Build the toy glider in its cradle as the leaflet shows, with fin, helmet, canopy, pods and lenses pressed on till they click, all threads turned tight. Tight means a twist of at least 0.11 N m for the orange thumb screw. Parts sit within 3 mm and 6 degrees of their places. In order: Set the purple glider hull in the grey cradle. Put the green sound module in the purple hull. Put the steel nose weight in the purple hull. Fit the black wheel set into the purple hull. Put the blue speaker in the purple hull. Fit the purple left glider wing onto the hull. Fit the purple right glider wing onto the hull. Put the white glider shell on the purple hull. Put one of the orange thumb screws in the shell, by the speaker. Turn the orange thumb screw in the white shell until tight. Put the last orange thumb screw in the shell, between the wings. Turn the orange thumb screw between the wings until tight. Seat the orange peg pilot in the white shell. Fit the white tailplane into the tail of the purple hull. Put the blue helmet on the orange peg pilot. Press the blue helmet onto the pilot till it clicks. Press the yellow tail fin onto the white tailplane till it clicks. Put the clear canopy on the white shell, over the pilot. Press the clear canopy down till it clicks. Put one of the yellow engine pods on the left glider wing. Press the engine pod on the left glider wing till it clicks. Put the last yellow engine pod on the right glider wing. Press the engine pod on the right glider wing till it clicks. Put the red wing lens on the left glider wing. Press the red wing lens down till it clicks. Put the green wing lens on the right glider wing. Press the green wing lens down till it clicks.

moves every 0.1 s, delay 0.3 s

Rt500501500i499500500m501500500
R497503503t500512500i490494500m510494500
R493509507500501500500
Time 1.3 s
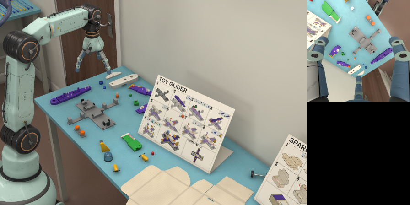C535 R440739666500600500421500561142t500418647i571541647m429541647e384682600

R487516513500502500500t500510499i491495499m509495499
R482523520500502500500t500507499i491495499m509495499
R478529525500503500500t500506500i490495500m510495500
R475532528500504500500t500505500i490494500m510494500
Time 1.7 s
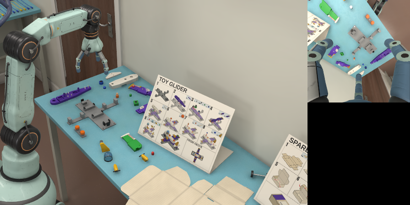C535 R438741668500600500421500562128t500428647i562536647m438536647e384682600

R473533528500504500500t500506500i489494500m511494500
R472535529501504500500t500507500i496497500m504497500
R472535530501503501500t500508500i496497500m504497500
R473534530501503501500t500509500i497498500m503498500
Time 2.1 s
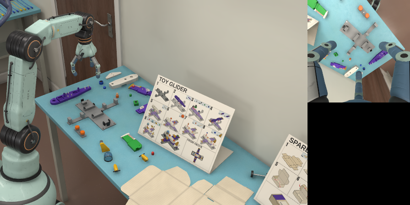C535 R428755680500600499425501566103t500437647i550529647m450529647e386683604

R473535530501504500500t500502501i492495500m508495500
R472535529500504500500t500519498i471483493m529483493
R472535529500504500500t500503500i500501500m500501500
R473535529501504500500i508505501m492505501
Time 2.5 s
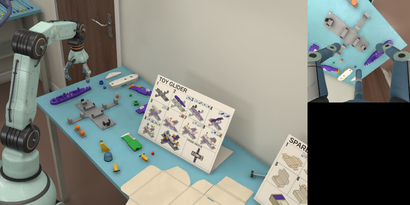C535 R416770693500600500428500570087t500447647i544525647m456525647e388685613

R473535529501503501500
R472535530501503501500
R473535530501504500500
R474534528501504500500
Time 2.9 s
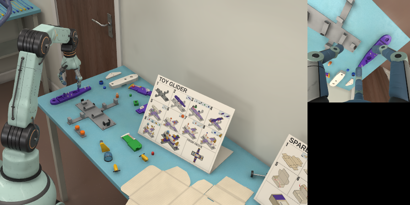C535 R404786706500600499433501574077t500452647i539523647m461523647e388691626

R475532526501503500500
R479529522501503500500
R484525517
R490519511501501501500
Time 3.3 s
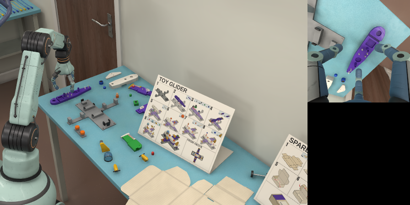C535 R392801718500600499437501578083t500450647i543525647m457525647e386699640

R495512505
hold
R500500500500500500500
hold
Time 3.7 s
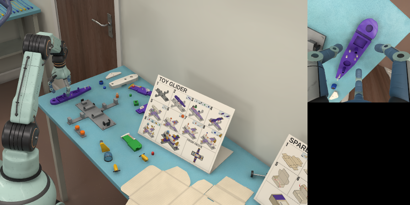C535 R386811725500600500439500579083t500450647i543525647m457525647e384707649

hold
R500505500
R501512500500501500500
R501516500
R501517500
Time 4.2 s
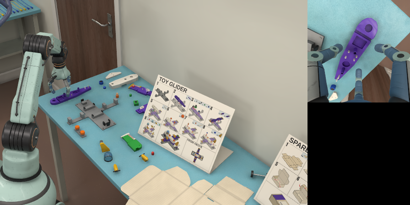C535 R386812725500600500439500579083t500450647i543525647m457525647e384707650

R500513499
hold
hold
Rt500501500i499499500m501499500
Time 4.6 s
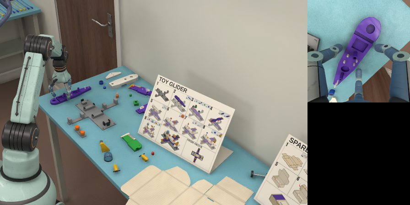C535 R386818725500600500440500580083t500450647i543525647m457525647e384710652

Rt500512500i490494500m510494500
hold
Rt500501500i498499500m502499500
Rt500503499i496497499m504497499
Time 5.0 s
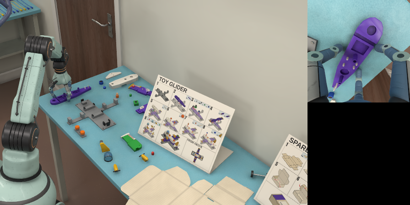C535 R386819725500600500440500580083t500450647i543525647m457525647e384710652

Rt500507498i493495498m507495498
Ri492495498m508495498
Rt500509498i492495498m508495498
Rt500509499i495495499m505495499
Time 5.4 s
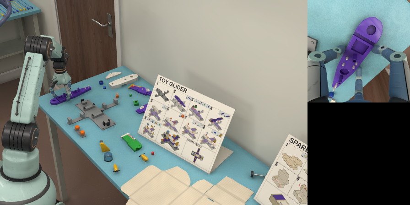C535 R386819725500600500440500580067t500457647i535521647m465521647e384710652

Ri496494499m504494499
Rt500508499i497494499m503494499
hold
R501495500
R501487500500501500500
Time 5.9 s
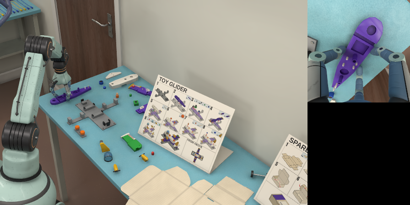C535 R386819725500600500440500580061t500459647i531520646m469520646e384710652

R506478496500507500500i498493499m502493499
R514472490500515500500
R525475483500527500500
R535483476500538500500
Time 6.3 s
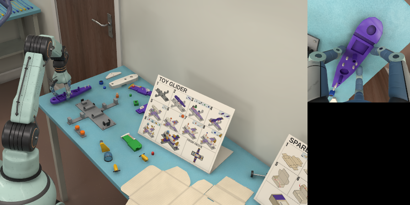C535 R386816725500600500440500580061t500458647i531520646m469520646e384709651

R542492471500544500500
R545497469500547500500
R544499469499547500500
R544500470499547500500i499494499m501494499
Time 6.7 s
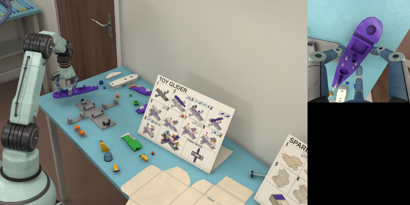C535 R396807718500600500475499597061t500458647i531519646m469519646e388702643

R542503472499545499500
R537506475499539499500
R526509481500528499500
R515512489500516500500
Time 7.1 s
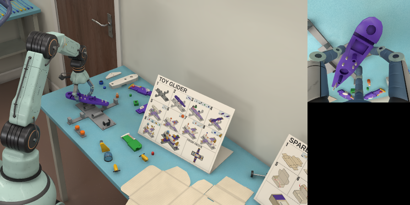C535 R416806704499600500545500590061t500458647i531519646m469519646e394697634

R506510496500508500500
R502504499
R500500500
hold
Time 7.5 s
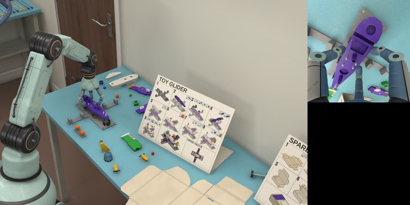C535 R428810696499600501579500562061t500458647i531519646m469519646e399697632

hold
R500501501499499500500
R501502502498499500500
R501504502498499500500
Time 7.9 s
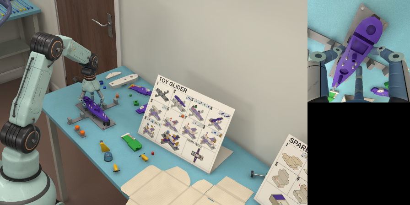C535 R428811696500600500580500560061t500458647i531519646m469519646e399697632

R500506500
R500506500
R500506500
R500504500
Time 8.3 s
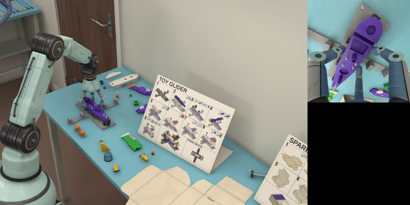C535 R428812696500600498579501561061t500458647i531519646m469519646e399699634

hold
hold
R500499500
R500495500
R500493500
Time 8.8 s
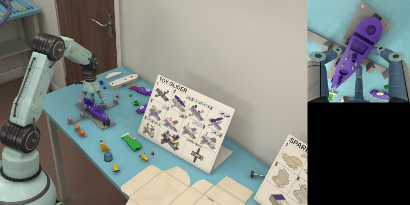C535 R428814696500600498579501561061t500458647i531519646m469519645e400700635

R500492500i495496499m505496499
R500495500
hold
hold
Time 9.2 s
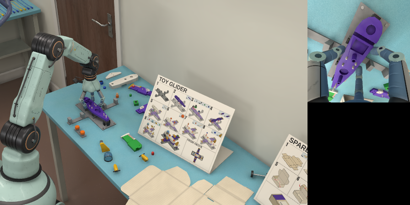C535 R428812696500600498579501561061t500458647i531519646m469519646e399699634

R500502500
R499504500501500501500
R499505500
R500505499
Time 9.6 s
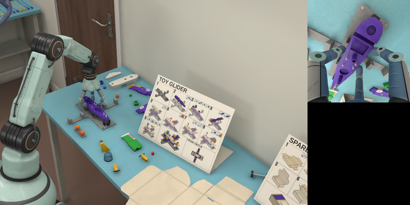C535 R428811696500600498579501561060t500458647i530520646m470520646e399698633

R500506499
R500506500
hold
hold
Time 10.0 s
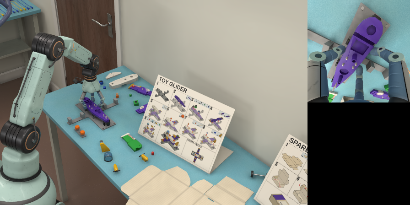C535 R428813696499600499579501561060t500458647i530520646m470520646e400699634

Rt500506499i497496500m502496500
Rt500502500i499499500m501499500
Rt500499500i501500500m499500500
Rt500497500i503501500m497501500
Rt500495500i505502500m495502500
Rt500492499i511505500m489505500
Rt500496500i509504501m491504501
Rt500499500i506502501
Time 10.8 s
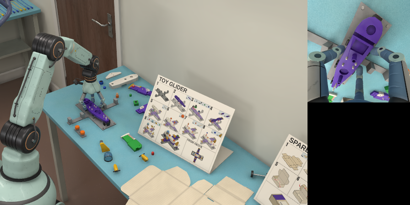C535 R428814696499600499579502561063t500456647i531521646m469521646e400699634

R500499500t500502500m497500500
R500491500
R503483501500497500500
R513483503500483500500
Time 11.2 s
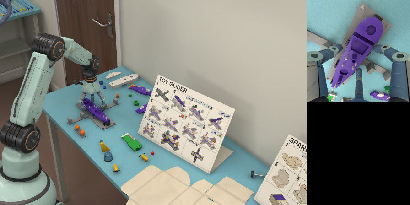C535 R428814696499600499579502561080t500450647i540525646m460525646e400700635

R524487506500467500500
R532493508500456500500
R536498508501451500500t500506500i495497500m505497500
R537500509501449500500t500512500i490494500m510494500
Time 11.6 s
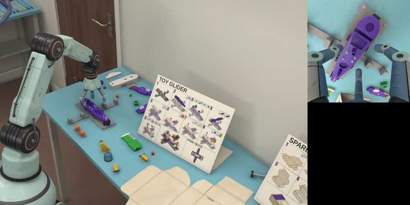C535 R430809697499600499572501569081t500451646i542525647m458524646e400698633

R537501509501448499500t500512500i490494499m510494500
R537501509501447499500t500511500i490494500m510494500
R537500509500448500500t500503499i495497499m504498499
R537500509500448500500t500503500i497498500m503498500
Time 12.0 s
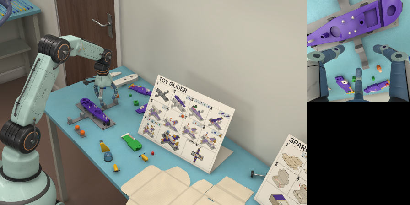C535 R446807700499600500509500600070t500457647i537522647m462522646e406703636

R537501509500447499500t500503499i497498499m503499499
R537501509500448499500t500507499i493496498m507496499
R536501509500448500500t500501500i499499500m501499500
R534504508501452500500t500503499i495497499m504497499
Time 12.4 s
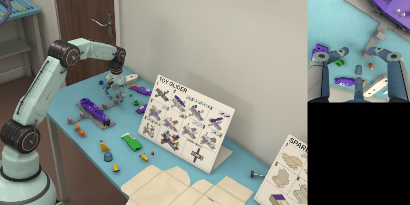C535 R462807704499600500435500576052t500466646i529517646m470517646e414712640

R529507507501458500500t500497501i503502501m498501501
R520510504500471499500
R511513503500484499500
R505509501500493500500
